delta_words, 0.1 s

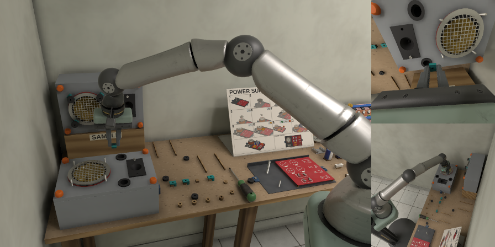R -217 466 776, -10 98 18, -97 -6 -24, 15. Base. Camera 670, 2 45 89, 100 -4 0

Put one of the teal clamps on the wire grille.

R left 33 up 3 near 8 tipaway 1 ccw 9 tipleft 1 close 15 B500500500
